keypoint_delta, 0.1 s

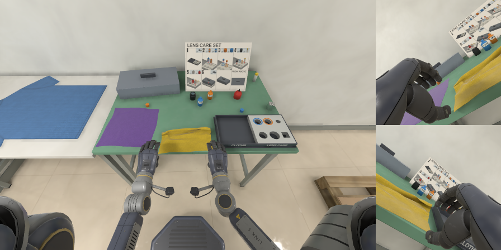R 101 605 321, -3 69 73, -4 -73 69, 50, tips 15 14 124, 21 79 126, 4 79 125, -13 80 122, -28 82 110. L -141 602 322, 3 68 73, -4 73 -68, 49, tips 14 -15 125, 21 -79 125, 4 -79 125, -13 -80 122, -28 -82 109. Base. Head 0 52. Camera 1498, 0 78 62, 100 0 0

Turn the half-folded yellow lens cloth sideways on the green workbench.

R500521488498491516498476512t500500500i500500500r500500500l500500500 L499521488501493515501478512t500500500i500500500r500500500l500500500 B500500500 E500499
